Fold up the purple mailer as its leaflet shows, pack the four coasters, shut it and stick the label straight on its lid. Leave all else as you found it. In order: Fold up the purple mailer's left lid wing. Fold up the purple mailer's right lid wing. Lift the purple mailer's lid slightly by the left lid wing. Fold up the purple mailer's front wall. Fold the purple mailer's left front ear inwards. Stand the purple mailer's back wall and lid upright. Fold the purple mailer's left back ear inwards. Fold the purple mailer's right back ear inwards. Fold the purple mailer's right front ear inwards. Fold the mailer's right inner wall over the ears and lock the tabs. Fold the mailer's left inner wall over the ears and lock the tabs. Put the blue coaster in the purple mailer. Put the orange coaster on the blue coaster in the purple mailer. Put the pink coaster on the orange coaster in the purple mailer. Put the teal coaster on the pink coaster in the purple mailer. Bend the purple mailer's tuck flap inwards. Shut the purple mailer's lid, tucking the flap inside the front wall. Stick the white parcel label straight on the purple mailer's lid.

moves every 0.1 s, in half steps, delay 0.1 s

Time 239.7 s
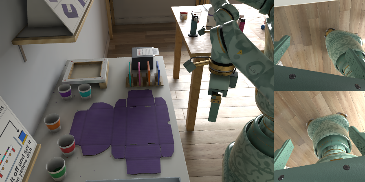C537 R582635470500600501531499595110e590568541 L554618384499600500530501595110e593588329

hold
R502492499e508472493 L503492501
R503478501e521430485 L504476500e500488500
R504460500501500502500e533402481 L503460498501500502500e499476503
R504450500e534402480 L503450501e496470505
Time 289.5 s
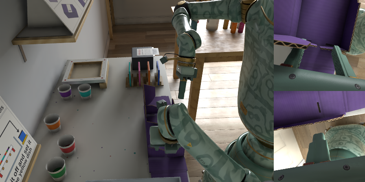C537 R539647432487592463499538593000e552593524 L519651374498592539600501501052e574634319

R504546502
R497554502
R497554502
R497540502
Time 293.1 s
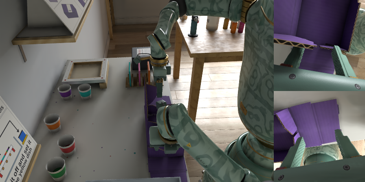C537 R518651447500600493498507600060e544584516 L518651374499592539600501501052e573634320

R497556527
R499522510
hold
hold
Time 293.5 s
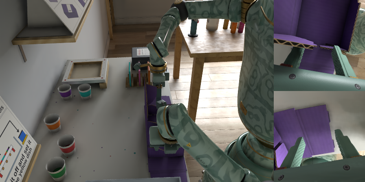C537 R518660452501600493498507600060e547590519 L518651374498592539600501501052e573634319

R500510500
R503518498
R503522498
R499520498
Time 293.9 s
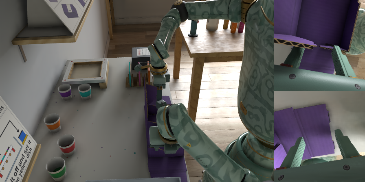C537 R519662452501600493498507600060e547591519 L518651374498592539600501501052e573634319

R497512499
hold
hold
R498508492
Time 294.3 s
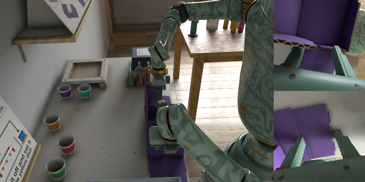C537 R519664452500600494499506600060e547592519 L518651374498592539600501501052e573634320

R498508485
R499508479
R498508478
R498504480
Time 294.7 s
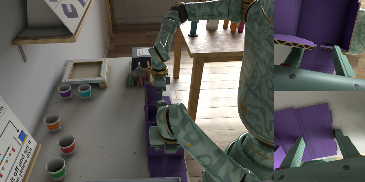C537 R519664450500600495499505600062e546592517 L518651374498592538600501501052e573634320

R498498485
R498488485
R499474482
R498466478
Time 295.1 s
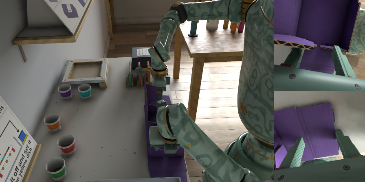C537 R519662450500600495499505600062e545591516 L518651374498592538600501501052e573634319

R500466472
R500468472
R501472469
R500478465
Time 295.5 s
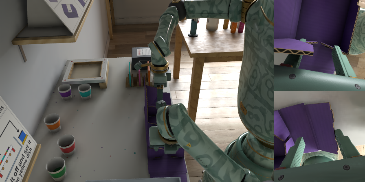C537 R519655445500600494499506600061e544587515 L518651374498592538600501501053e573634319

R501484467
R500494477
hold
R500506500
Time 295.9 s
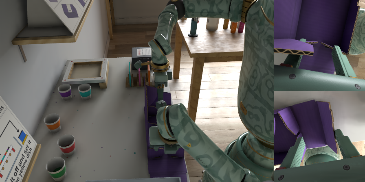C537 R519652441500600495499505600061e541585511 L518651374498592538600501501053e574634320

R500510512
R498506543
R498498567
R497494550
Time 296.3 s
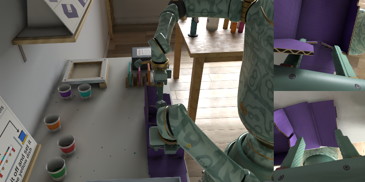C537 R519653445500600494498506600060e543585515 L518651374498592539600501501053e574634320

R499498517
L503522501
hold
R499502503499500503476
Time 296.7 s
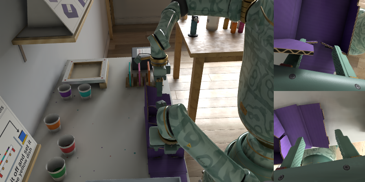C537 R519652451501600493498507600060e547585520 L518651374498592539600501502053e574634320

R506504518500500516500
R512508532498502529500
R516508539498504536500
R517508541496504537500
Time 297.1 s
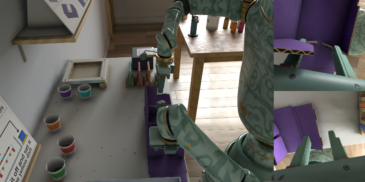C537 R521653456486599492498507600036e551586525 L518651374498592539600501502053e574634320

R515508537498502536500
R515508533498502532500
R509508520496502521500
R503512510496500509500
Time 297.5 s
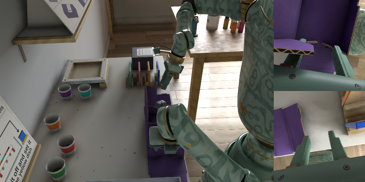C537 R524654463464593491498509600036e563589536 L518651374498592539600501502053e574634320

R499528503492500502500
R497540499488500500500
R499534498490500499500
R499520498493500500500
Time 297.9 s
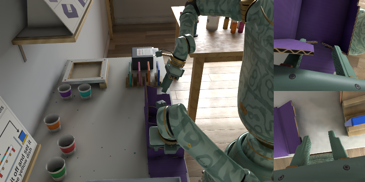C537 R525661464460590485498515599036e567593539 L518651374498592538600501502053e574634320

R499508494493500500500
R499502487491500501500
R498498473486500499500
R498496462478500499500
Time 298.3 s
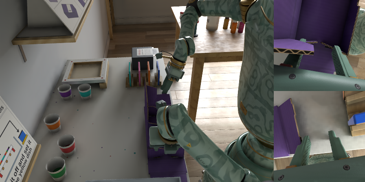C537 R525662462460589480498521598036e569594540 L518651374498592538600501502053e574634320

R499494454474500499500
R502492448469498499500
R498490450469498499500
R497480464468500498500
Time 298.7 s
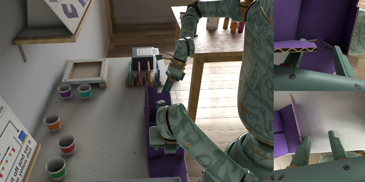C537 R525660455460585465498537593036e570596540 L518651374499592539600501501053e573634320

R501474469468500498500
R500472465468500498500e510494508
R500474461467500499500
R500478461467498499500
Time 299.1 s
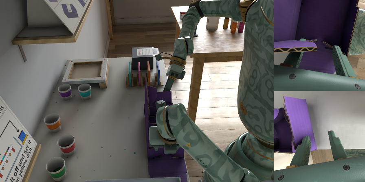C537 R525655448461575447499558582036e573596542 L518651374499592539600501501053e573634320

R497486464470492492500
R496492470476484486500
R491496477484482484500
R488500484488482484500
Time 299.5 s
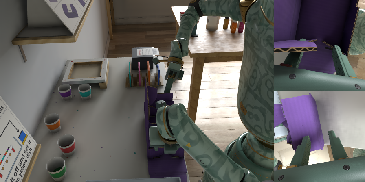C537 R525651440470562428498575566036e572595541 L518651374499592539600501501053e573634320

R486502488493480483500e469486483
R485500486492478482500
R486498480493478481500
R484498472500482484500
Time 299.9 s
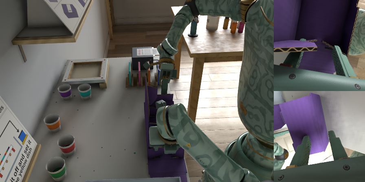C537 R522651438489559420499580559036e566592538 L518651374499592539600501501053e573634320

R483500468508488490500
R485502467516492495500
R490504467525498499500
R490506459533504504500
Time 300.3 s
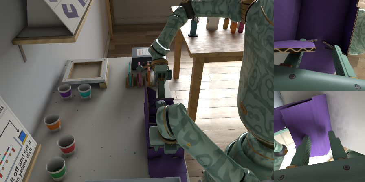C537 R520650433500564423498577564036e559592532 L518651374498592538600501502053e573634320

R493508465531508505500
R495508484519506505500
R496506498508502502500
hold
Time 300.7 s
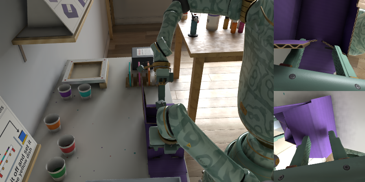C537 R519650427495575435498565576036e550583524 L518651374498592539600501502054e573635320

hold
R494508494515506510500 L503520498496500498508
R492510491526510520500 L503518498
R491510489529512522500
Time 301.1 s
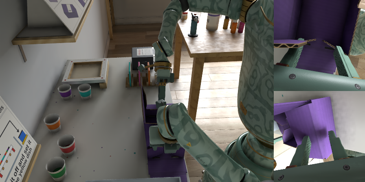C537 R519650427491579440497560580036e548581523 L518651374498592538600501502060e573634320

R491508489528512523500
R491506489529512525500
R490506492529514525500
R489506493527512526500
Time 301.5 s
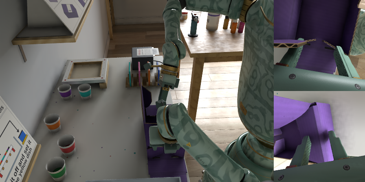C537 R518651425472586458496543590036e543576515 L518651374498592539600501502061e573634319

R490508494528510528500
R489510497526508529500e474494436
R487508498525506530500e478494439
R486506496525506530500e480502435
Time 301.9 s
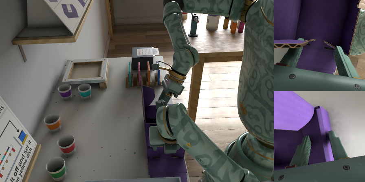C537 R516653424452585477496524597036e537575503 L518651374499592539600501502060e573634319

R486508496525506530500e483512436
R478512499522506529500e489530451
R468514498516504528500e495548468
R460516498512502528500e500558481
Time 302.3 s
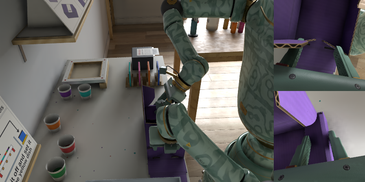C537 R512654424434575492496507600037e534578491 L518651374499592539600501502061e573634319

R460516498509502527500e505560488
R471510498507500519500e506540494
hold
R495502499501500502500
